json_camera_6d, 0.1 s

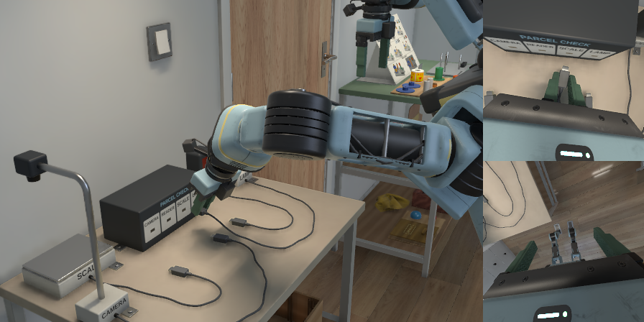R 326 -234 1344, 2 93 38, 63 -31 72, 110. L -93 105 1227, -37 68 63, 64 -31 71, 18. Base. Camera 628, -2 -93 -38
{"right": {"position": [0.326, -0.234, 1.344], "rotation": [-0.780, -0.224, 0.584, 0.626, -0.305, 0.718], "gripper": 0.110}, "left": {"position": [-0.093, 0.105, 1.227], "rotation": [-0.677, -0.663, 0.320, 0.636, -0.308, 0.707], "gripper": 0.018}, "base": [0.000, 0.000, 0.000]}

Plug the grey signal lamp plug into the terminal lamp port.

{"right": {"position": [0.326, -0.234, 1.345], "rotation": [-0.780, -0.224, 0.585, 0.626, -0.305, 0.718], "gripper": 0.110}, "left": {"position": [-0.075, 0.088, 1.268], "rotation": [-0.734, -0.632, 0.247, 0.545, -0.332, 0.770], "gripper": 0.000}, "base": [0.000, 0.000, 0.000]}
